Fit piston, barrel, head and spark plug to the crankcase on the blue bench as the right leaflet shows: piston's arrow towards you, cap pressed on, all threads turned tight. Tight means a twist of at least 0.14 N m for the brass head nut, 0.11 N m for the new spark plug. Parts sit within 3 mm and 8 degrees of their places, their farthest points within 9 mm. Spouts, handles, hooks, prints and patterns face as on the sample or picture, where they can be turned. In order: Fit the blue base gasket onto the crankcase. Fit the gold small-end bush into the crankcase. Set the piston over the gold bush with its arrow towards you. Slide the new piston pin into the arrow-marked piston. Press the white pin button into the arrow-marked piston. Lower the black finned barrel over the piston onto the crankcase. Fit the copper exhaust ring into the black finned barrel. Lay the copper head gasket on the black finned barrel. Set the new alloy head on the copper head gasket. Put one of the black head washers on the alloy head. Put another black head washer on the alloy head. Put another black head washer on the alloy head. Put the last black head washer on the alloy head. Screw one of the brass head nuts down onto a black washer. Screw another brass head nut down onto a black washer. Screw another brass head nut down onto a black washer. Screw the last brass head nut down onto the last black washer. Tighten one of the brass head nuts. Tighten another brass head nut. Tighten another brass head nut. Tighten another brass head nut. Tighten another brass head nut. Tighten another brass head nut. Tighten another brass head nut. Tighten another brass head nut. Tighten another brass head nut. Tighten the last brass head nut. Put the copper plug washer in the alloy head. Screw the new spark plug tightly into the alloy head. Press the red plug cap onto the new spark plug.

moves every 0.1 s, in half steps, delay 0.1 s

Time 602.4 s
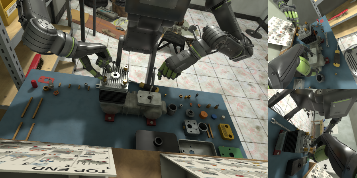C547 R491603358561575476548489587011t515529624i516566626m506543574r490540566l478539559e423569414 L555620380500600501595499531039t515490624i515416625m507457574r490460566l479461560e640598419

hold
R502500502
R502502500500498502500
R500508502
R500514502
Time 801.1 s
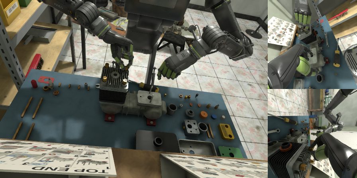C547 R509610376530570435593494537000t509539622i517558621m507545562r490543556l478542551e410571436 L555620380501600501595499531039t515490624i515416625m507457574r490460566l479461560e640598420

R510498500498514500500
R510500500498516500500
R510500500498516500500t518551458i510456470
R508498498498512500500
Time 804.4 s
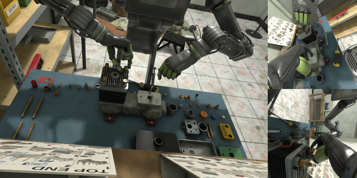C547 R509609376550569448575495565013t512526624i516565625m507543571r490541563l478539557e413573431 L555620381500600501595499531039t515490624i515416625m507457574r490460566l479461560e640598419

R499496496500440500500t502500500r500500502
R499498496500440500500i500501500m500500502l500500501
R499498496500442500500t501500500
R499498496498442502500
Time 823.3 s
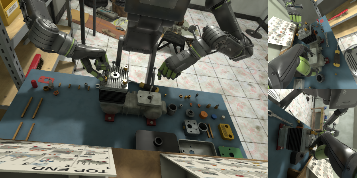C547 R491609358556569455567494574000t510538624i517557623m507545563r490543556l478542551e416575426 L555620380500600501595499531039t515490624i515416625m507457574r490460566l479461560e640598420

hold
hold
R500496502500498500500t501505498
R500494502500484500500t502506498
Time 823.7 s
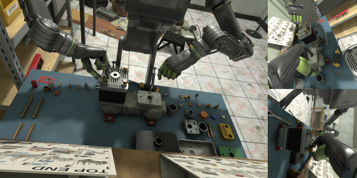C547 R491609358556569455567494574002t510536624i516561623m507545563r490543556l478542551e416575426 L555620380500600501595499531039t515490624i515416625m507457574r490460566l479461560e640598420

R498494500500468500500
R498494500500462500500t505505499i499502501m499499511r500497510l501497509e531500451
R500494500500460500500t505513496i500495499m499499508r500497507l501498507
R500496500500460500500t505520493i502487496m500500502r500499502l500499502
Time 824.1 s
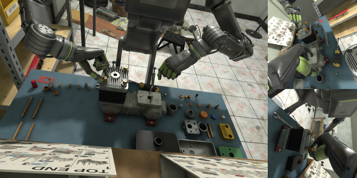C547 R491608358567568470545494589001t513536624i516561623m506543571r490540563l479539557e422576417 L555620380500600501595499531039t515490624i515416625m507457574r490460566l479461560e640598419

R500496500500462502500t504520492i502486495m500500497l500500498
R500496502500476502500t503517494i501490497m500500497r500500497l501501498
Rt502514495i501493498m500500497r500501497l501501498
Rt501511497i501495499m500500497l500501498
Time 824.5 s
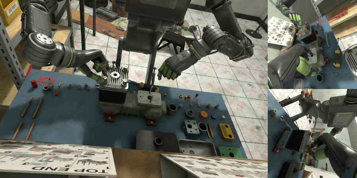C547 R490608357570569483529495596000t514538623i516561624m506544567r490541560l479540554e428576411 L555620380500600501595499531039t515490624i515416625m507457574r490460566l479461560e640598420

Rt501508498i501498500m500500497r500501497l500500498
Rt501511496i501494498m500501498r500501498l500501498
R503500506t504530486i504476489m500501500r500501500l501500500
R503502506t508547468i508460473l500500501
Rt510553458i510455464r500501500l500501500
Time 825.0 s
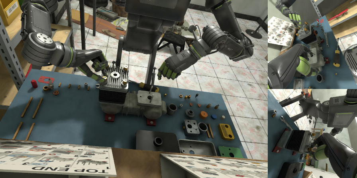C547 R490608358570569482529495596000t514538624i517559624m506545564r490542558l479541552e428576411 L555620380500600501595499531039t515490624i515416625m507457574r490460566l479461560e640598420

Rt511553458i510455464m500500499r500500499l500501499
Rt511552459r500500498
Rt511550460i511453464m500500498l500500499
Rt511549461
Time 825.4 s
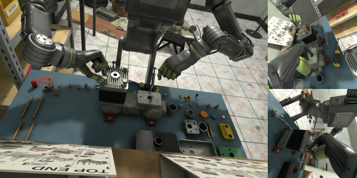C547 R490609357570569482529495595000t514541622i516561623m506545563r490543557l478542552e428576411 L555620380500600501595499531039t515490624i515416625m507457574r490460566l479461560e640598420

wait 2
R504500509500500500500
R504498511500514500500
R505498513500528500500
R505498515500532500500e465496541
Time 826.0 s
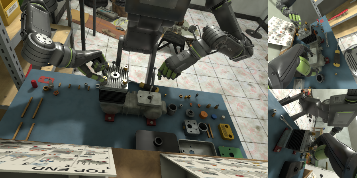C547 R490609357569569477537495593000t513541622i516561623m506545563r490543556l478542551e424576415 L555620380500600501595499531039t515490624i515416625m507457574r490460566l479461560e640598420

R505498515500534500500
R507498513500534500500
R507498513500532500500t513550460i510454466
R506496511500520500500
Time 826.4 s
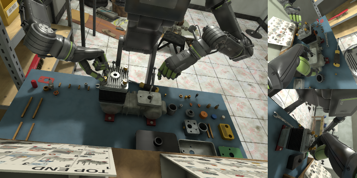C547 R490609358561569460559495581000t511540622i517560621m506545563r490543556l478542551e418575424 L555620380500600501595499531039t515490624i515416625m507457574r490460566l479461560e640598420

Rt515551460i510455468
hold
hold
R507498507500510500500
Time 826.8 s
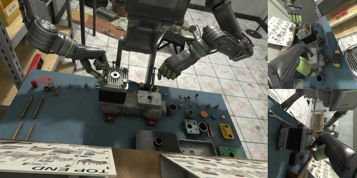C547 R491609358558569457563494577000t510540622i517559621m506545563r490543556l478542551e417575425 L555620380500600501595499531039t515490624i515416625m507457574r490460566l479461560e640598420

R509498506500518500500
R507498507498514500500
Rt517551459i510456469
R507498505
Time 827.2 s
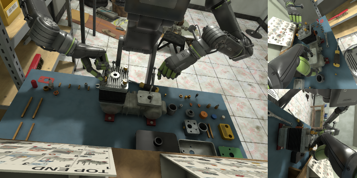C547 R491609358554569452570494571000t510539623i517559621m506545563r490543556l478542551e415575427 L555620380500600501595499531039t515490624i515416625m507457574r490460566l479461560e640598420

hold
R507498505498502500500
R509498506498512500500
R509498506498522500500t517552458i510457470
R509498504500516500500
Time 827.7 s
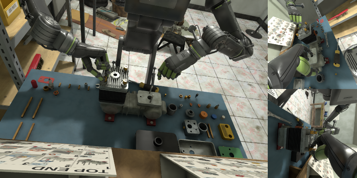C547 R491609358551569448575494566000t510539623i517558620m506545563r490543556l478542551e414574430 L555620380500600501595499531039t515490624i515416625m507457574r490460566l479461560e640598420

hold
R509498502498502500500t518553457i509458472
hold
hold
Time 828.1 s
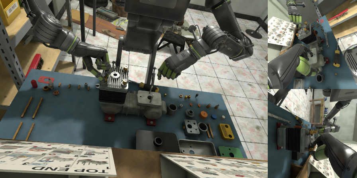C547 R491609358550569447577494564000t509539623i517558620m506545563r490543556l478542551e414574430 L555620380500600501595499531039t515490624i515416625m507457574r490460566l479461560e640598420

Rt515545471i506467482
Rt505517494i501488496
Rt500499500i500501500
Rt501498499i500504500
Rt501498499i500506501
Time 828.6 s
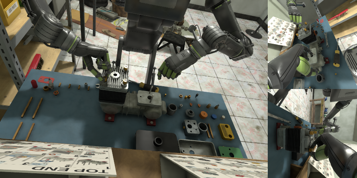C547 R492609358549569447577494564002t509534623i517559620m506545563r490543556l478542551e414574430 L555620381500600501595499531039t515490624i515416625m507457574r490460566l479461560e640598420

hold
Ri500501500
R499498504i500496500
Ri500493499
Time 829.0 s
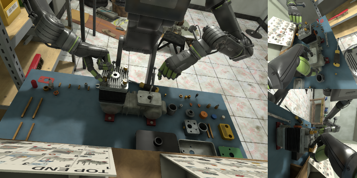C547 R492609358549569447577494564005t509533623i517561621m506545563r490543556l478542551e414574430 L555620380500600501595499531039t515490624i515416625m507457574r490460566l479461560e640598420

R498498502i500494499
Ri501495499
R498496502i501495499
R498494502t500501499
R500484500t500502499i500494498
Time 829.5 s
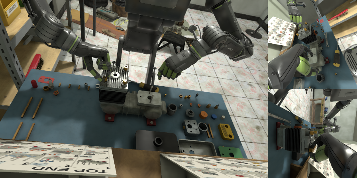C547 R492609359549569447577494564004t509533623i517557621m506545563r490543556l478542551e413574431 L555620380500600501595499531039t515490624i515416625m507457574r490460566l479461560e640598420

R500472500t500503499
R500464500t501504498
R500464502t501500500m500500501
R503476504t502491502i499506503m500501503r500499504l500500502
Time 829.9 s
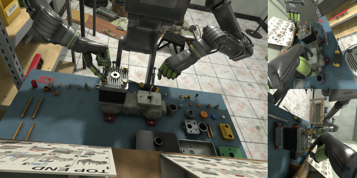C547 R491604358549569446577495564000t509535622i517553620m506545563r490543556l478542551e413573430 L555620380500600501595499531039t515490624i515416625m507457574r490460566l479461560e640598419

Rt503490503i498511505m500499504l501498505
Rt504493502i499511504m500499508r500497504l500499503
Ri499507502m500500505r500499505l501498504
Ri499504501m500501504l501499504
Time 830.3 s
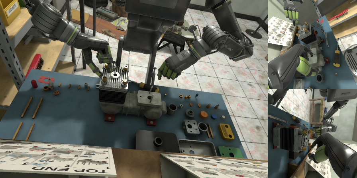C547 R491602359549569447577495564012t513526624i516564624m507543569r490540561l478540555e413572430 L555620380500600501595499531039t515490624i515416625m507457574r490460566l479461560e640598420

R502498502m500500502r500501503l501499503
Rt501500500i500501500m500500502r500500502l500500502e506518499
Ri500501500m500500502r500500502e512536500
Rm500500502e514540499
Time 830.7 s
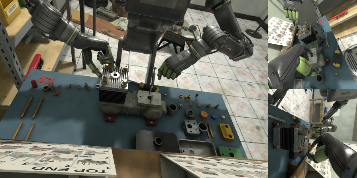C547 R491602359549569447577495564015t514526624i515567625m507544572r490540565l479539559e414576430 L555620380500600501595499531039t515490624i515416625m507457574r490460566l479461560e640598420

Re514538499
Re516538499
hold
hold
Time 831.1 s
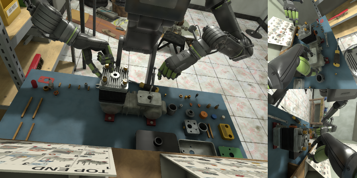C547 R491602359549569446577495564015t515526624i515568625m507544574r490540566l479539559e417582431 L555620380500600501595499531039t515490624i515416625m507457574r490460566l479461560e640598420

hold
Ri500501500
Rt500494502i499508502
Rt500482502i499520502
Rt500470500i500530499
Rt501470497i501527496
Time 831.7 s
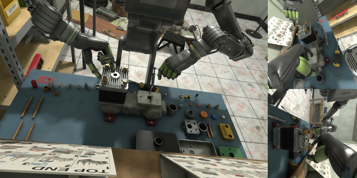C547 R491602359549569446577495564028t515518626i514578627m507544574r490540566l479539559e417582431 L555620380500600501595499531039t515490624i515416625m507457574r490460566l479461560e640598420

Rt500480497i501517497
hold
hold
hold
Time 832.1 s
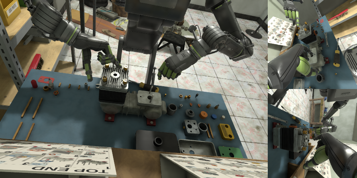C547 R491602359549569446577495564071t515488623i515606624m507544574r490540566l479539559e417582431 L555620380500600501595499531039t515490624i515416625m507457574r490460566l479461560e640598420

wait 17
R499498506502502500500t500502501i500498501
R485506525507504503500t501515501i500483500
R468514545514508507500
R453520560518512511500t500512501i500487495
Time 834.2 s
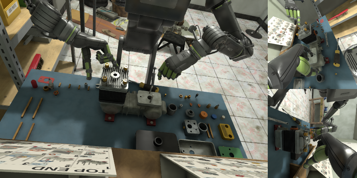C547 R487604363545573449579494561054t515498624i515590624m507544574r490540566l479539559e413580435 L555620380500600501595499531039t515490624i515416625m507457574r490460566l479461560e640598420

R441526565523514512500t500505500i501487483
R432530560525516513500i501489484
R429534553525516513500t500499497i501491490
R425538541523514512500t500505494i501493498
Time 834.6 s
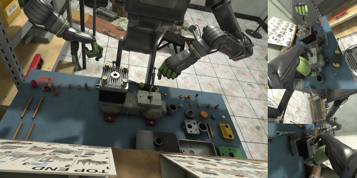C547 R472611376532585458587492549041t515504624i516576608m507544574r490540566l479539559e406570448 L555620381500600501595499531039t515490624i515416625m507457574r490460566l479461560e640598420

R423540534523514512500t500511486
R425548525525516513500t500511484
R427556514525516513500t501509488
R435568503525516513500t501508495
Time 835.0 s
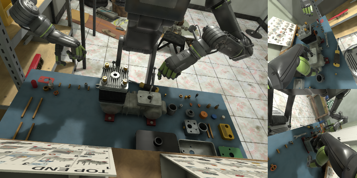C547 R455623381519594471592492538025t516517608i517570608m507544574r490540566l479539559e405566453 L555620380500600501595499531039t515490624i515416625m507457574r490460566l479461560e640598420

R448576494525516515500t500502500i500496499
R458582486523516516500t500510498i502487495m500500498r500500498l500500498
R464586481523514514500t501502499i500501500m500500501r499500500l501500500
R467586478523514512500t501501500l500500501
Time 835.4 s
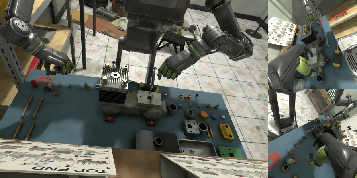C547 R444641378507599488597496525013t517526606i518563605m507544573r490540565l479539558e409577446 L555620380500600501595499531039t515490624i515416625m507457574r490460566l479461560e640598420

R469582478521514512500t500498500r500500501
R478570484514510509500
R490554492507506507500
R498530498
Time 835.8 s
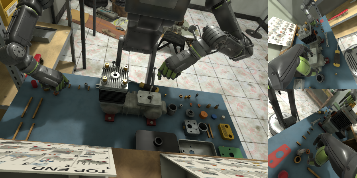C547 R439657375501600500599499517018t517524606i517570607m507544575r490540566l478539560e416587437 L555620380500600501595499531039t515490624i515416625m507457574r490460566l479461560e640598420

hold
hold
R500496502
hold
hold
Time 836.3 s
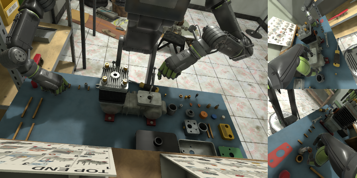C547 R438659375500600499599500517018t517524606i517570607m507544575r490540566l478539560e416587437 L555620380500600501595499531039t515490624i515416625m507457574r490460566l479461560e640598420

R502506500
R502516500e506506491
R502520500e506506491
R502516500498498498500e507506493
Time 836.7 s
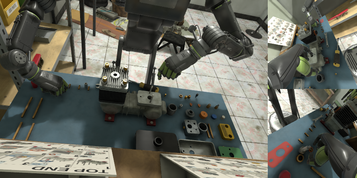C547 R438662374500600499599500517018t517524606i517570607m507544575r490540566l478539560e417588436 L555620380500600501595499531039t515490624i515416625m507457574r490460566l479461560e640598419

R502510502
R503502504500500500500
hold
hold
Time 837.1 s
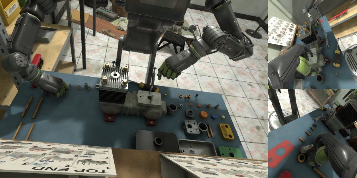C547 R438664374501600499598499517018t517524606i517570607m507544575r490540566l478539560e418589436 L555620380500600501595499531039t515490624i515416625m507457574r490460566l479461560e640598420

hold
hold
R500496500
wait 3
Rt500505500i500495500
hold
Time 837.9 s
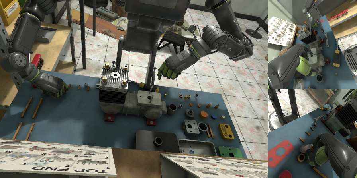C547 R438663374501600499598499517018t517524606i517570607m507544575r490540566l478539560e418589435 L555620380500600501595499531039t515490624i515416625m507457574r490460566l479461560e640598420

Rt501504500i501495500
Ri501495500
Rt501501500i501495500
Rt500502500i500495500
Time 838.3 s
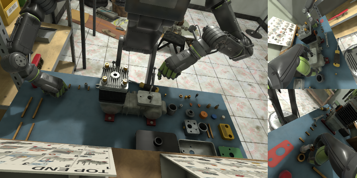C547 R438663374501600499598499517010t517529606i518564608m507544575r490540566l478539560e418589435 L555620380500600501595499531039t515490624i515416625m507457574r490460566l479461560e640598420

Rt500503500i500495500
Rt500500499i500499499m500500499
Rt500503498i500497498m500500497r500500497l501500498
hold
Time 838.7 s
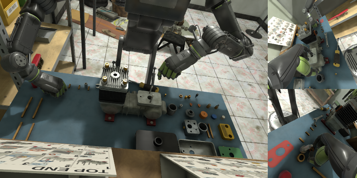C547 R438663374501600499598500517008t518529606i518561608m507544574r490540566l478539560e418589435 L555620380500600501595499531039t515490624i515416625m507457574r490460566l479461560e640598420

R502494500t500504499i500496499m500500497r500500497l501500497
R502486502i501496499m500500497r500500497
R502474502i501495498m500500497r500500497l500500498
R502466502m500500497r500500497l500500498
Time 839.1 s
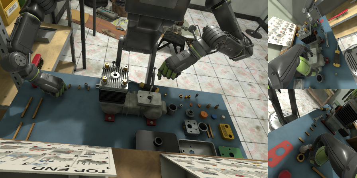C547 R438662374501600499598500517007t518531607i518561608m507544570r490540562l479539556e417588436 L555620380500600501595499531039t515490624i515416625m507457574r490460566l479461560e640598420

R502470502
R500484502m500500497r500501498l500501498
hold
hold
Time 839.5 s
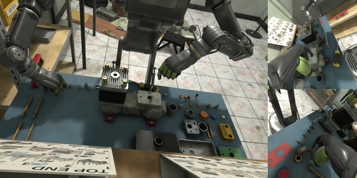C547 R438657374500600499598500517007t518531607i518561608m507544566r490541559l479540554e416586437 L555620380500600501595499531039t515490624i515416625m507457574r490460566l479461560e640598420

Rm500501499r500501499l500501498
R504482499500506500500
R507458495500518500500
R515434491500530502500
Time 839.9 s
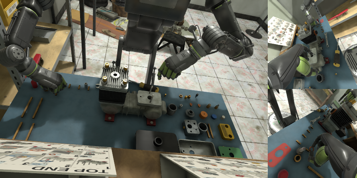C547 R439653373501600499599500511007t518531607i518561608m507545565r490542558l478541552e414584438 L555620380500600501595499531039t515490624i515416625m507457574r490460566l479461560e640598420

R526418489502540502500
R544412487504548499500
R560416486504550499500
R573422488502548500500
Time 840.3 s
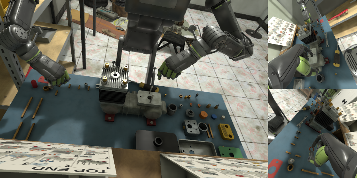C547 R447636371499600502598501478007t518531607i518561608m507545565r490542558l478541552e409576444 L555620381500600501595499531039t515490624i515416625m507457574r490460566l479461560e640598420

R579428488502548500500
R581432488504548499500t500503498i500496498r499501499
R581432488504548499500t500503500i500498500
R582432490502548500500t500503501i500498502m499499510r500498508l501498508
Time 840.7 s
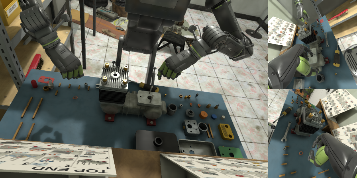C547 R465621368500600504584503445001t518534605i519556606m507545565r490543557l478541552e408572443 L555620380500600501595499531039t515490624i515416625m507457574r490460566l479461560e640598420

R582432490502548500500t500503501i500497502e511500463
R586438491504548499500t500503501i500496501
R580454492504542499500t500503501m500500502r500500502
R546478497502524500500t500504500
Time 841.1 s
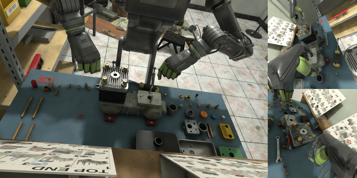C547 R482608367501600506560504420000t518538607i519553608m506543574r490540566l479539560e412575433 L555620380500600501595499531039t515490624i515416625m507457574r490460566l479461560e640598420

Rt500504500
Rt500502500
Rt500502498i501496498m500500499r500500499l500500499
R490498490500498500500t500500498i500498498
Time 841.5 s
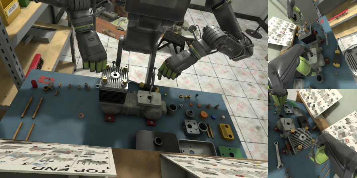C547 R483608367501600506558504418000t518540607i519552608m506543574r490540566l479539560e413575432 L555620380500600501595499531039t515490624i515416625m507457574r490460566l479461560e640598420

R473500469498496500500t499493500i499506500r500501500
R461514455496492501500t499487500i498515500m500500501r500500501l500500501
R454536452496488501500t500486500i498517500
R460560461498486500500t500490500
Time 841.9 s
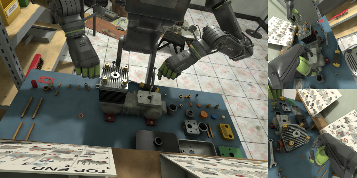C547 R476612357501600505562503422011t517528606i517565608m506543574r490540566l479539560e414576432 L555620380500600501595499531039t515490624i515416625m507457574r490460566l479461560e640598420

R475578474496488501500
R487586486496488501500
R493590493496488501500
R493590493496490499500
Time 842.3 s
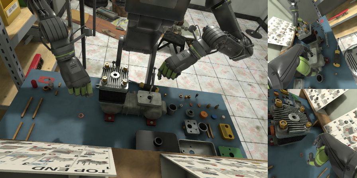C547 R472630353501600503570502428018t517524606i517570607m506543574r490540566l479539560e416582432 L555620380500600501595499531039t515490624i515416625m507457574r490460566l479461560e640598420

R493592493496490499500
R493590493496490501500
R495588493496490501500
R495578495496492501500
